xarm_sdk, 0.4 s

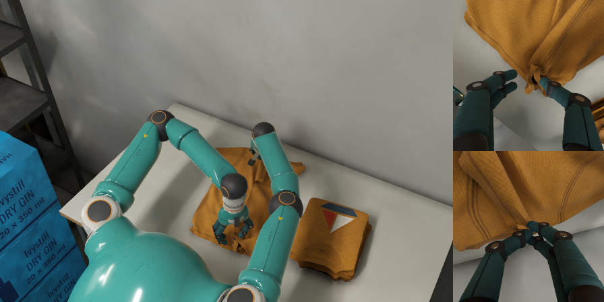R 707 135 47, 39 28 -88, -12 96 25, 0, tips 0 -1 144, 12 6 147, -12 -3 145. L 363 13 53, -1 7 -100, 79 -61 -5, 36, tips 0 27 145, 12 -26 147, -12 -27 147. Camera -362 -589 1327, 55 46 -70, 60 -80 -5
right.set_servo_cartesian([706.7, 135.3, 47.3, 164.2, 24.3, -179.4])
right.set_gripper_position(0)
right.move_thumb(0.0, -1.3, 144.2)
right.move_index(11.5, 5.6, 147.2)
right.move_middle(-11.5, -2.7, 144.9)
left.set_servo_cartesian([363.4, 12.8, 53.1, -177.3, -2.9, 51.9])
left.set_gripper_position(246)
left.move_thumb(0.0, 27.2, 145.5)
left.move_index(11.5, -26.1, 146.8)
left.move_middle(-11.5, -26.5, 146.9)

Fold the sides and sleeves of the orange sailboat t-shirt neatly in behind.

right.move_thumb(0.0, 25.0, 126.4)
right.move_index(11.5, -20.0, 132.6)
right.move_middle(-11.5, -21.9, 132.6)
left.set_servo_cartesian([362.5, 16.7, 72.8, -177.2, -3.0, 41.6])
left.set_gripper_position(247)
left.move_thumb(0.0, 27.2, 145.1)
left.move_index(11.5, -26.0, 146.9)
left.move_middle(-11.5, -26.4, 147.0)
